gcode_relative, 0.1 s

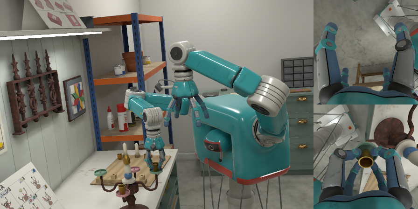R 375 -64 223, 3 -1 -100, 33 -94 2, 29, tips 0 -21 123, 21 0 123, 0 22 123, -21 0 123. L 384 274 490, 0 0 -100, 0 -100 0, 126, tips 0 73 123, 73 0 123, 0 -73 123, -73 0 123. Base. Camera 891 1271 774, -37 -91 -20, -91 39 -9

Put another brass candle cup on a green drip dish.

T1 G91 G1 X0.5 Y-0.1 Z-0.2 A-0.3 B0.0 C11.5 S40.3
T1 M100 (thumb) 0.0 -1.9 0.0
T1 M100 (index) 1.8 0.0 0.0
T1 M100 (middle) 0.0 1.3 0.0
T1 M100 (ring) -1.2 0.0 0.0
